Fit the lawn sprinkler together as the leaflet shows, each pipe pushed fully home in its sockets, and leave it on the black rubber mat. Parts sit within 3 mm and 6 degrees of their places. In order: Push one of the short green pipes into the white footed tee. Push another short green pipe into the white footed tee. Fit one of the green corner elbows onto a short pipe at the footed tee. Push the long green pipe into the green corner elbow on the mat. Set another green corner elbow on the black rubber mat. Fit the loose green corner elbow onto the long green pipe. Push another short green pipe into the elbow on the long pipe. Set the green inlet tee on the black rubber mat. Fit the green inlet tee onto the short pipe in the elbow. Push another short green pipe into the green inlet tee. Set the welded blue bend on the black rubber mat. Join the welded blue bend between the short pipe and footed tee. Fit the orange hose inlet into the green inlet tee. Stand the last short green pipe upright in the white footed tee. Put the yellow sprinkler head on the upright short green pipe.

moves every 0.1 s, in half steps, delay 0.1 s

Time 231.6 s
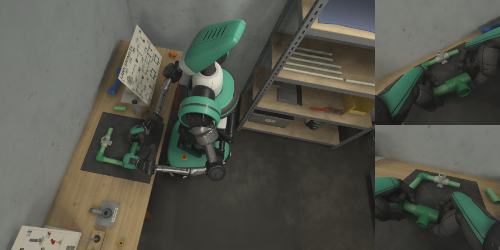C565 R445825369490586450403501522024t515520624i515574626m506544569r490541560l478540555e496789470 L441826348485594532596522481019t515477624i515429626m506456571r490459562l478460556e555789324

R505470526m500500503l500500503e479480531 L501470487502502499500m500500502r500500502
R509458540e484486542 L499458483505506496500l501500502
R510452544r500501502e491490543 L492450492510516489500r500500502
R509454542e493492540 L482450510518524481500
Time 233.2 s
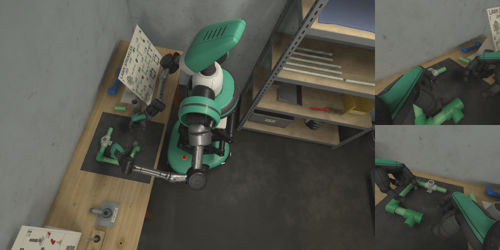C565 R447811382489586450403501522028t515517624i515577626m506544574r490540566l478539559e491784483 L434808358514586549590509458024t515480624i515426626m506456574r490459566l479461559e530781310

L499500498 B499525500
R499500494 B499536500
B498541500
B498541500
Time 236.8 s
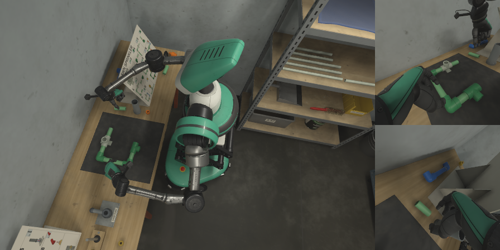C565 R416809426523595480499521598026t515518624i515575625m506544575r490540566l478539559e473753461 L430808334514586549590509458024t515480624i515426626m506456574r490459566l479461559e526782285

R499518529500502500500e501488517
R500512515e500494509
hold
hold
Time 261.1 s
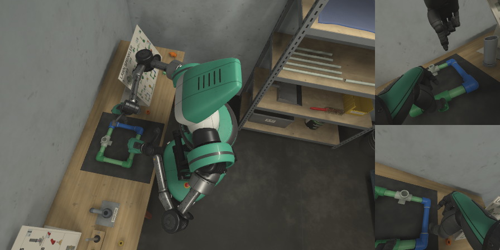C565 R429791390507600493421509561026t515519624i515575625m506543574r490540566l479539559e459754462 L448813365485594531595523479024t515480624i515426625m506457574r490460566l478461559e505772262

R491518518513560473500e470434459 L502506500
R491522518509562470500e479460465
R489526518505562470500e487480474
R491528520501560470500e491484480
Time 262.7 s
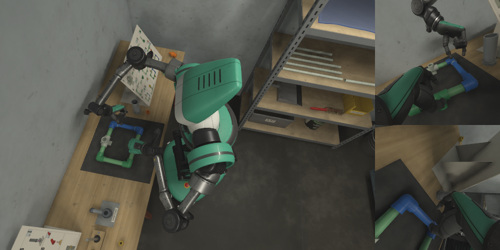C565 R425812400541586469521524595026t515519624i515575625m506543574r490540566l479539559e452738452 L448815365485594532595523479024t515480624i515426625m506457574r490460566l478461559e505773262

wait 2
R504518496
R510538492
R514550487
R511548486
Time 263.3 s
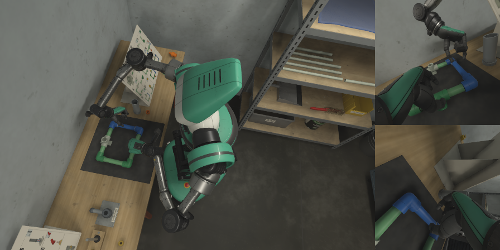C565 R427817399541586469521524595026t515519624i515575625m506543574r490540566l479539559e451740451 L448815365485594532595523479024t515480624i515426625m506457574r490460566l478461559e505773262

R508540488
R506530492t500502500i500498500
R506520494
R504512496t500507499i500494499m500500498r500500498l500500499
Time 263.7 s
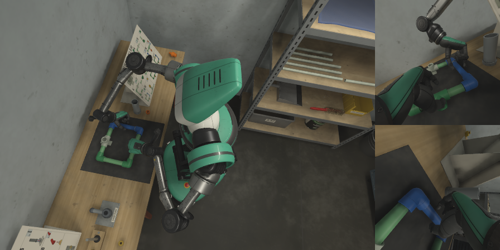C565 R428825396541586469521524595024t515520624i515574625m506543574r490540566l479539559e451744448 L448814365485594532595523479024t515480624i515426625m506457574r490460566l478461559e505773262

Rt500504500i500497500m500500501r499500500l500500501
Ri500497501m500500501l500500501
Rt500502501i500497501r500500501
Ri500495500
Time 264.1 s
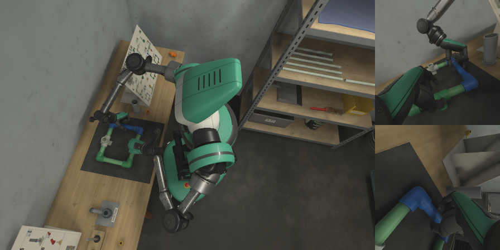C565 R428826396541586469521524595018t515524624i515570626m506543574r490540566l479539560e451745448 L448814365485594532595523479024t515480624i515426625m506457574r490460566l478461559e505773262

Rt500503500i500494499
Rt500505500i500494500
hold
Rt499500500i500499500
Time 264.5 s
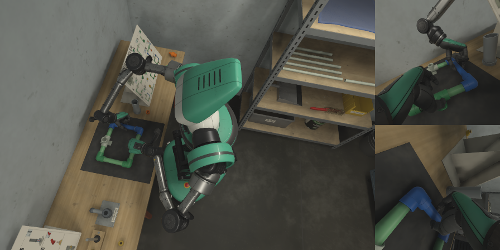C565 R428826396541586469521524595012t515528625i515565626m506543574r490540566l479539560e451745448 L448814365485594532595523479024t515480624i515426625m506457574r490460566l478461559e505773262

Rt500504499i500495498m500500499r500500499l500500499
Rt501509497i501490496m500500497r500500497l501500497
R500500500t501513496i502487496
Rm500500497r500500497l501501497
Rm500500497r500500497l501500497
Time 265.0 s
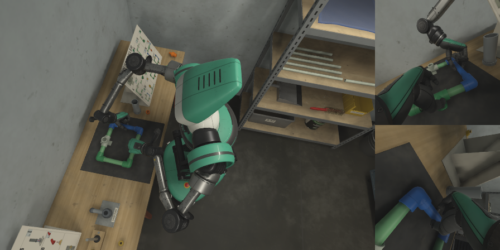C565 R428826396541586469521524595010t515529624i515563625m506543572r490540564l479539558e451745448 L448815365485594532595523479024t515480624i515426625m506457574r490460566l478461559e505773262

Rm500500497r500500497l500500498
Rm500500497r500500497l500500498
hold
Rm500500497r500501497l500501498 L500502502
R502498508500502500500 L500514512496500500500
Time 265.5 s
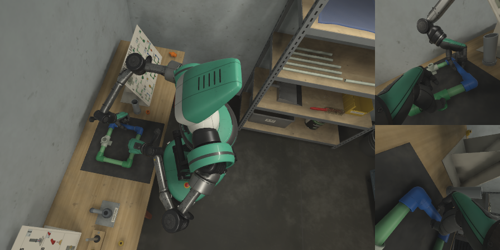C565 R428826396541586469521524595010t515529624i516564625m506544567r490540560l479539554e451745448 L448814365485594532595523479024t515480624i515426625m506457574r490460566l478461559e505773262

R505498516498506500500m500500497r500501498l500501498 L499530524492502502500
R507498518498508500500 L499540532492502502500
R507498514500506500500 L499540532494500502500
R502498508m500501499r499501499l500501499 L499534524
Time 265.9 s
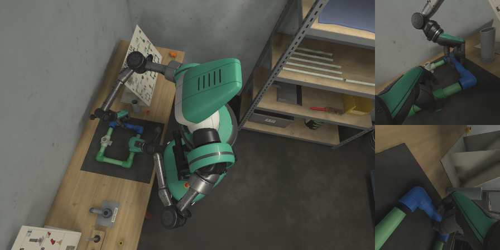C565 R429826398540585467524525594010t515529624i516564625m506544564r490541557l478541552e452745451 L447820369484595528595523477024t515480624i515426625m506457574r490460566l478461559e503777267

L499524514t500498500i500502500e491510516
Re498494498 L498516510500500500500i500501500e492502510
L498510506t501494499i501506499m500500498r500500499l501500499
Lt500497500i500504500m499500500r500500501l501500500
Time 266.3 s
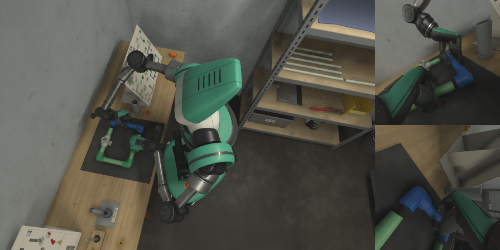C565 R429826399540586467525525594010t515529624i516564625m506545563r490542556l478542551e452744452 L447826373483595527595523477022t515479624i515427625m506457574r490460566l478461559e501780271

Lt500497501m500500501r500500501l500500501
Lt500498501i500502501m500500501
Lt500497500i500503500
Lt500495500i500504500
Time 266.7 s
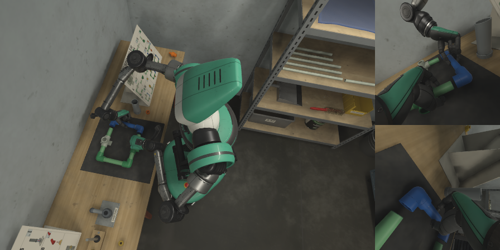C565 R429826399540586467525525594010t515529624i516564625m506545563r490542556l478542551e452744451 L447826373484595527595523477016t515475625i515431625m506457574r490460566l479461560e501780272

Lt500495500i500505500
Lt500496500
Lt500498499i500502499
Lt500494498i500506498m500500499r500500498l500500498
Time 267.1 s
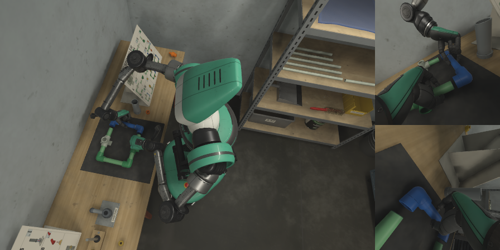C565 R429826399540586467525525594010t515529624i516564625m506545563r490542556l478542551e452744451 L447826373484595527595523477011t515471625i515434626m506457574r490460566l479461560e501780272

Lt501489497i502511497m500500497r500500497l501500497
Lt501488497i502512497
Lt501487497m500500497r500500497l501499497
Lm500500497r500500497
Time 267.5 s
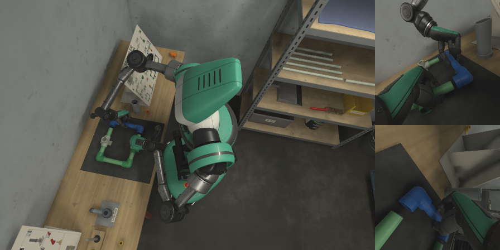C565 R429826399540586467525525594010t515529624i516564625m506545563r490542556l478542551e452744451 L447826373484595527595523477009t515470624i516435625m506457572r490460564l479461557e501780272

Li501512497m500500497r500500497l500500498
Lm500500497r500500497l500500498
hold
Lm500500497r500499497l500499498
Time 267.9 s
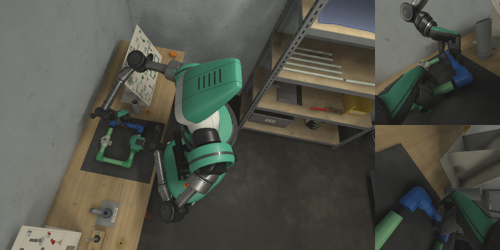C565 R429826399540586467525525594010t515529624i516564625m506545563r490542556l478542551e452744451 L447826373484595527595523477009t515470624i515435625m507456568r491460560l479460554e501780272

hold
L500500500502500500500i502512496m500500497l500499498
L500498498506500498500m500499498r499499499
L500498496510502498500
L500498498508502498500
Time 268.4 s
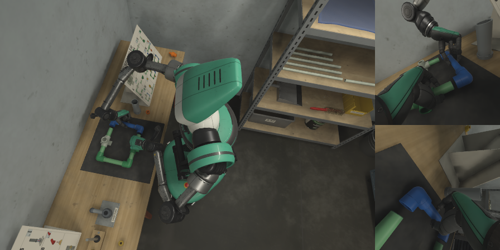C565 R429826399540586467525525594010t515529624i516564625m506545563r490542556l478542551e452744451 L447826373484594529595523478009t515470624i516435625m507456564r490459557l479459551e501780271

Lm500499499r500499499
L500498500502500500500
hold
hold
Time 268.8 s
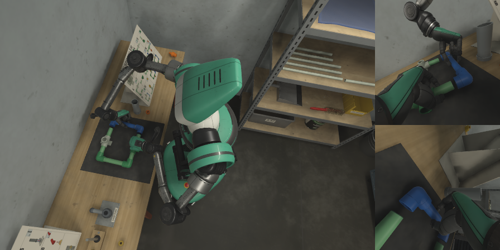C565 R429826399540586467525525594010t515529624i516564625m506545563r490542556l478542551e452744451 L447826373485594532595523478010t515470624i516435625m507455563r490458556l478459551e503780270

hold
Rt502511497r500501499
hold
hold
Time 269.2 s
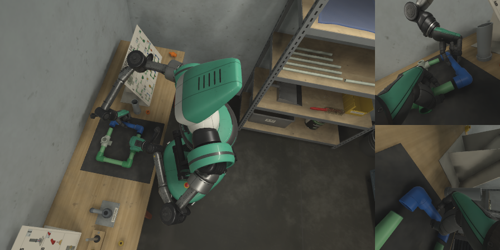C565 R429826399540586467525525594010t516529624i516564625m506545563r490542556l478542551e452744451 L447826373485594532595523478010t515470624i516435625m507455563r490458556l478459551e503780270

hold
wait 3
R502498498496498500500
R502498494494496500500
R502498492 L502498502
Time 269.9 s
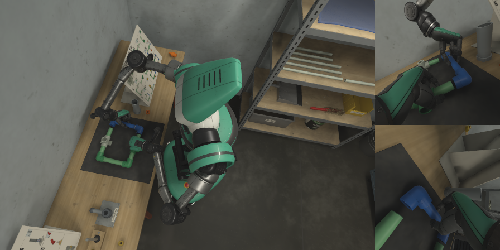C565 R429826399540585466525526593011t517529624i516564625m506545563r490543556l478542551e452744452 L447826373485594532595523478010t515470624i516435625m507455563r490458556l478459551e503780270

R500500490
R498500490
R498498492
R500498492
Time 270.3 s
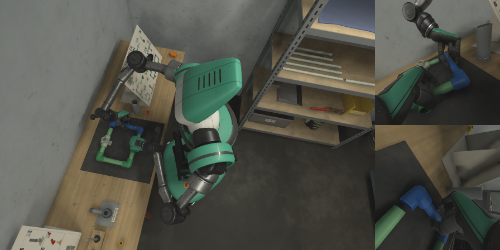C565 R429826397540585465523527593011t517529624i516564625m506545563r490543556l478542551e452744451 L447826373485594532595523478010t515470624i516435625m507455563r490458556l478459551e503780270

R500498492
Rt499512497
hold
hold
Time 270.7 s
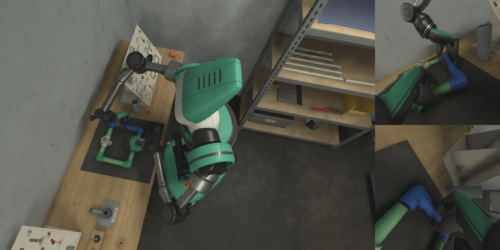C565 R429826396540585465523527593011t516529624i516564625m506545563r490543556l478542551e451744450 L447826373485593532595523478010t515470624i516435625m507455563r490458556l478459551e503780270

R500500500500500502500
hold
R500498500
hold
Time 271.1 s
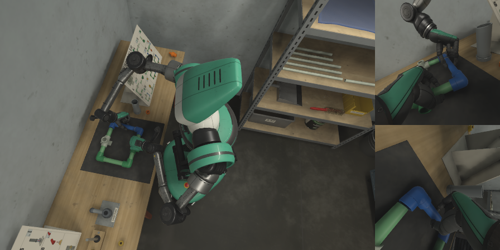C565 R429826396539585465523527593010t516529624i516564625m506545563r490543556l478542551e451744450 L447826373485593532595523478010t515470624i516436625m507455563r490458556l478459551e503780270

hold
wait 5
Lt501494499i501506499
Lt499500500i500501500
Lt500501500i500499500
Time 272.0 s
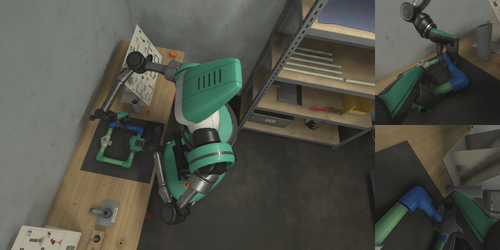C565 R429826396539585465523527593010t516529624i516564625m506545563r490543556l478542551e451744450 L447826373485594532595523478010t515470625i516435625m507455563r490458556l478459551e503780270

Lt500501500i500498500
Lt500502500i500498500
Lt500502500i500497500
Lt501505500i500496500m500501504r500500503l500500502
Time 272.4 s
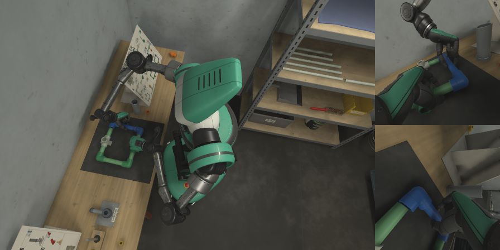C565 R429826396539585465523527593010t515529624i516564625m506545563r490543556l478542551e451744450 L447826373485593532595523478014t515473625i516433625m507455563r490458556l478459551e503780270

Lt500504500m500502507r500501504l500501503
Lm500502507r500503504l501502506
Lm500500506r500501505l500502505
L502492496t500503500i499497500m500500505r500500504l500500503
